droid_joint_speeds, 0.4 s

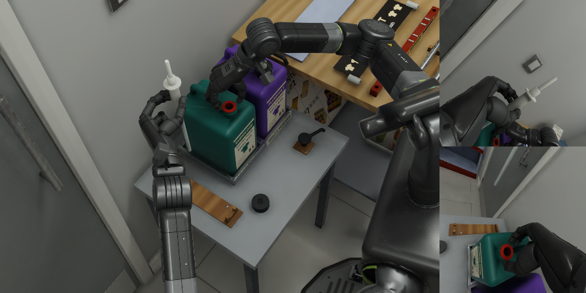R joints 76 52 -52 101 75 -77 4, 555 -229 281, 0 -4 -100, 79 61 -2, 40, tips 15 19 125, 24 74 125, 7 73 125, -10 41 65, -22 39 58. L joints 86 36 -63 100 70 -21 102, 578 -37 510, -5 -100 0, -100 5 0, 17, tips 16 -30 124, 24 -62 125, 6 -62 125, -10 -43 56, -22 -42 51. Torso joints 190. Base. Camera 127 541 1397, 29 -47 -83, -91 -41 -8

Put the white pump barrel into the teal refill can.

[0.15, 0.21, 0.14, 0.39, 0.01, -0.30, 0.61, 0.47, 0.000, -0.007, 0.000, 0.000, 0.009, 0.000, 0.000, 0.011, 0.000, 0.000, 0.000, 0.003, -0.001, 0.000, 0.003, -0.06, -0.18, 0.08, -0.01, -0.32, -0.12, 0.23, 0.98, 0.000, 0.000, 0.000, 0.000, 0.000, 0.000, 0.000, 0.000, 0.000, 0.000, 0.000, 0.000, 0.000, 0.000, 0.000, 0.000, 0.000, 0.000, 0.000]
